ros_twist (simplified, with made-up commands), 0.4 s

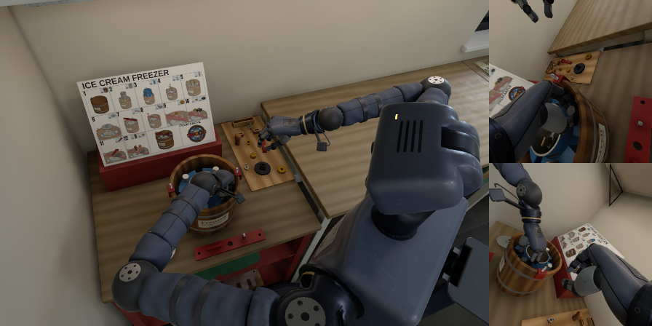R 450 -200 303, 35 24 -90, 74 52 43, 6, tips 15 32 125, 15 62 126, 6 44 74, -10 40 66, -22 39 59. L 482 -45 161, 1 -3 -100, -28 96 -3, 14, tips 15 -33 124, 24 -62 125, 6 -61 125, -10 -43 56, -22 -42 51. Base. Camera 105 395 1063, 36 -51 -78, -77 -64 6

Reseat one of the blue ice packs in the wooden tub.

right_twist: {linear: {x: 0.000, y: 0.000, z: 0.000}, angular: {x: 0.00, y: 0.00, z: 0.00}}
right_gripper: {position: 0.006}
right_thumb: {thumb_x: 0.000, thumb_y: 0.000, thumb_z: 0.000}
right_index: {index_x: 0.000, index_y: 0.000, index_z: 0.000}
right_middle: {middle_x: 0.000, middle_y: 0.000, middle_z: 0.000}
right_ring: {ring_x: 0.000, ring_y: 0.000, ring_z: 0.000}
right_little: {little_x: 0.000, little_y: 0.000, little_z: 0.000}
left_twist: {linear: {x: 0.001, y: 0.000, z: 0.000}, angular: {x: 0.00, y: 0.00, z: 0.00}}
left_gripper: {position: 0.019}
left_thumb: {thumb_x: -0.002, thumb_y: 0.040, thumb_z: 0.010}
left_index: {index_x: 0.003, index_y: -0.026, index_z: 0.005}
left_middle: {middle_x: 0.000, middle_y: -0.024, middle_z: 0.007}
left_ring: {ring_x: 0.000, ring_y: 0.000, ring_z: 0.000}
left_little: {little_x: 0.000, little_y: 0.000, little_z: 0.000}
cmd_vel: {linear: {x: 0.000, y: 0.000}, angular: {z: 0.000}}
